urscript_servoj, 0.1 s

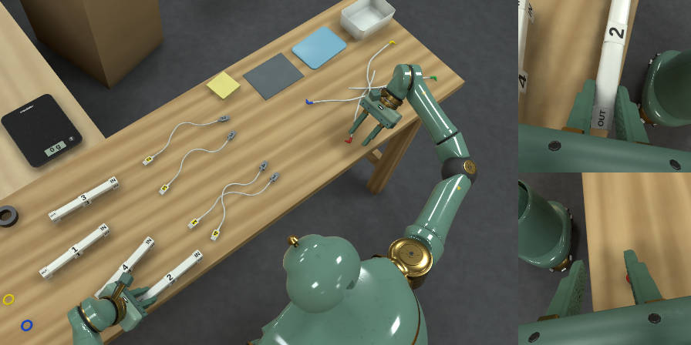R joints 103 73 -62 75 -103 136 -134, 534 -419 71, -9 69 -72, 99 13 0, 42. L joints 56 93 -25 119 -75 84 -83, 467 312 41, 10 -64 -76, -99 -14 -1, 22. Torso joints 97. Camera 53 352 1414, 36 -30 -88, -56 -82 6
servoj([1.7921, 1.2768, -1.0888, 1.3098, -1.7970, 2.3721, -2.3471]) # right
rq_move(157) # right
servoj([0.9693, 1.6267, -0.4405, 2.0807, -1.3096, 1.4738, -1.4437]) # left
rq_move(205) # left
set_torso([0.097])

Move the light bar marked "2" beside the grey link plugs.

servoj([1.7917, 1.2747, -1.0894, 1.3071, -1.7975, 2.3715, -2.3480]) # right
servoj([1.0266, 1.4461, -0.3804, 2.1637, -1.4897, 1.5325, -1.1979]) # left
rq_move(255) # left
